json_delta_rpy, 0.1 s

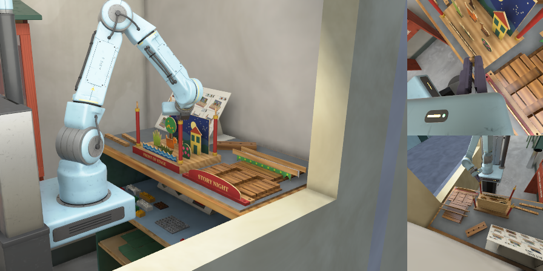R 480 32 233, 38 66 -64, 87 -50 0, 5. Camera -467 -1150 603, 64 71 -28, 75 -67 1

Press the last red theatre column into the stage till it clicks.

{"arm": {"position": {"x": 0.6, "y": 0.7, "z": -4.1}, "grip": 0.00}}
